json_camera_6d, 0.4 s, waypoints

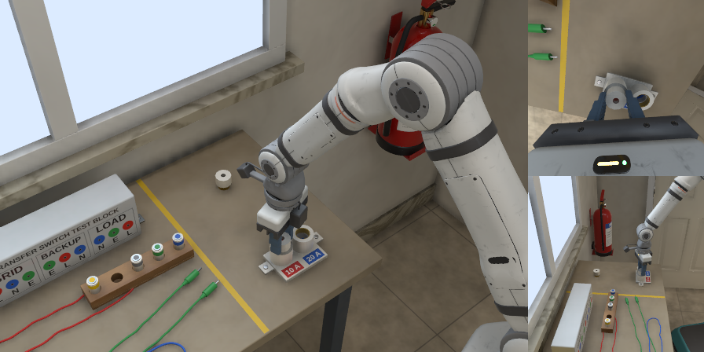R 35 127 1260, 0 70 71, 53 -60 59, 34. Camera 1047, 0 -70 -71
{"arm": {"position": [0.035, 0.127, 1.260], "rotation": [-0.846, -0.378, 0.377, 0.534, -0.601, 0.595], "gripper": 0.034}}

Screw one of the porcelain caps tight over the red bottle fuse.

{"arm": {"position": [0.035, 0.127, 1.260], "rotation": [-0.846, -0.375, 0.380, 0.534, -0.596, 0.600], "gripper": 0.049}}
